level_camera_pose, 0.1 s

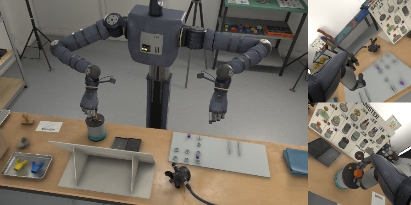R -272 968 990, 0 100 0, -12 0 -99, 28, tips 15 23 124, 24 66 125, 7 67 126, -9 40 60, -21 40 55. L 288 877 890, 0 100 0, 27 0 96, 15, tips 17 -26 107, 17 -68 108, 6 -43 74, -10 -41 66, -22 -39 60. Base. Camera 1112, 2 66 75, 100 -3 0
R432742497500600500488500401028t500500500i500500500m500500500r500500500l500500500 L572719473500600500527500596015t500500500i500500500m500500500r500500500l500500500 B500500500

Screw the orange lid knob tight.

R432742497500600501529501404036t500499500i500505500m500506499r500500502l501499503 L572719472500600500527500596015
